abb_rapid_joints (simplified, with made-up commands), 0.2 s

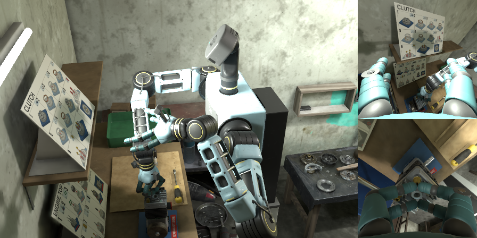R joints 92 10 -114 99 92 -62 -134, 367 38 207, -6 7 -100, -75 -66 0, 1, tips 19 -8 108, 19 8 108, -19 7 108, -19 -7 108. L joints 10 70 41 144 -80 68 -58, 385 204 639, 74 -59 -32, -54 -81 24, 112, tips 19 66 131, 19 -66 131, -19 -66 131, -19 66 131. Torso joints 866. Base. Camera 399 1167 1305, -11 -83 -55, -99 16 -3
T_ROB_R: MoveAbsJ [91.7,9.5,-114.3,98.6,91.8,-62.1,-133.6], v10, fine, tool0;
T_ROB_R: g_MoveTo 0.8;
T_ROB_R: Set_thumb [18.6,-8.5,108.3];
T_ROB_R: Set_index [18.6,8.5,108.0];
T_ROB_R: Set_middle [-18.6,6.6,107.8];
T_ROB_R: Set_ring [-18.6,-6.5,107.8];
T_ROB_L: MoveAbsJ [10.4,70.0,41.3,143.6,-79.8,68.0,-57.9], v10, fine, tool0;
T_ROB_L: g_MoveTo 111.7;
T_ROB_L: Set_thumb [18.6,66.1,131.0];
T_ROB_L: Set_index [18.6,-66.2,131.0];
T_ROB_L: Set_middle [-18.6,-66.2,131.0];
T_ROB_L: Set_ring [-18.6,66.2,131.0];
Set_torso [866.3];
Set_base [0.0,0.0,0.0];

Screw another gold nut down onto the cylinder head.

T_ROB_R: MoveAbsJ [91.6,9.5,-114.4,98.4,89.8,-60.9,-108.9], v30, fine, tool0;
T_ROB_R: g_MoveTo 0.0;
T_ROB_R: Set_thumb [18.6,-6.6,107.4];
T_ROB_R: Set_index [18.6,5.1,106.3];
T_ROB_R: Set_middle [-18.6,3.6,105.9];
T_ROB_R: Set_ring [-18.6,-3.5,105.8];
T_ROB_L: MoveAbsJ [10.4,70.1,41.2,143.5,-79.8,67.9,-57.8], v10, fine, tool0;
Set_base [-0.2,0.1,0.0];
